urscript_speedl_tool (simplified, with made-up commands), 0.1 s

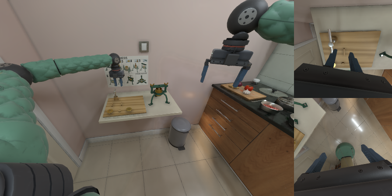R 301 170 384, 0 100 0, 91 0 -41, 110. L -245 371 773, 0 100 1, 99 0 -10, 37. Camera 533, 0 55 83, 100 0 0

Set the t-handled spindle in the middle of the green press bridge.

right: speedl(in_tool([0.000, 0.000, 0.000, 0.00, 0.00, 0.00]), a=5)
right: rq_move(0)
left: speedl(in_tool([0.014, -0.154, 0.091, 0.04, -0.01, -0.80]), a=5)
left: rq_move(168)
